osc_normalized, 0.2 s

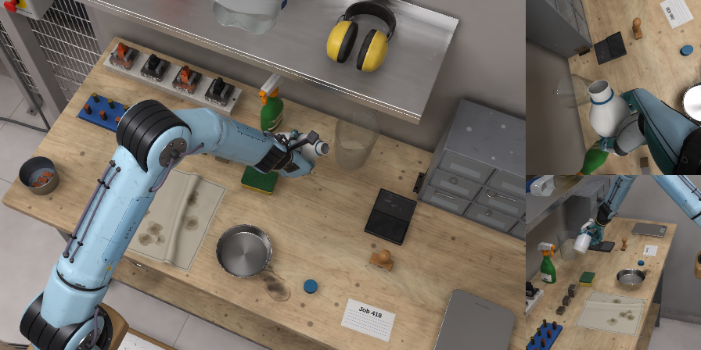R 842 -300 215, 83 22 -52, -27 -65 -71, 61, tips 15 9 124, 21 83 125, 4 87 125, -13 84 121, -27 80 109. Camera 69 -527 1621, 42 18 -89, 40 -91 0

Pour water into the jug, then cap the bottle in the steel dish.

[0.161, 0.051, -0.002, 0.178, -0.083, 0.101, 0.03, 0.000, 0.000, 0.000, 0.000, 0.000, 0.000, 0.000, 0.000, 0.000, 0.000, 0.000, 0.000, 0.000, 0.000, 0.000]
